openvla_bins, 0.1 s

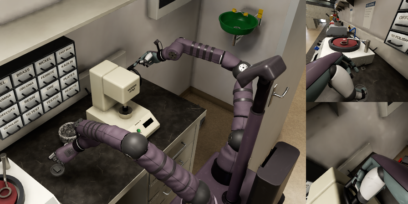R -96 -206 1943, -85 51 12, -13 -42 90, 0, tips 22 46 89, 16 41 140, 6 35 80, -9 32 70, -22 32 63. L -460 250 1699, -51 27 82, 68 -45 57, 31, tips 15 -9 140, 15 -74 140, 7 -35 80, -9 -32 70, -22 -31 62. Camera 1445, 3 -77 -64

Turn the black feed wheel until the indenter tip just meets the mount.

125 129 133 128 128 128 0 128 128 128 128 128 128 128 128 128 128 128 128 128 128 128 128 128 128 128 128 128 68 128 128 128 128 128 128 128 128 128 128 128 128 128 128 128
